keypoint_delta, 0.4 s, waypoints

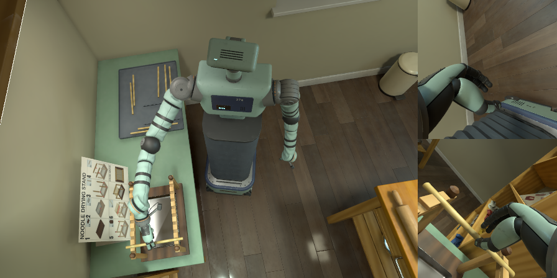R -329 1241 70, 2 97 -25, 19 -25 -95, 21, tips 12 21 105, 18 55 105, 3 55 105. L 395 1745 640, -40 91 0, -64 -28 -72, 30, tips 13 -18 104, 17 -61 105, 3 -60 105. Base. Camera 2300, -6 91 41, 100 6 0

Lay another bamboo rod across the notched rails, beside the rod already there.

R501504558437493512459503508t501500500i500501500m500501500 L500500500503501503497499497t500500500 B500500500
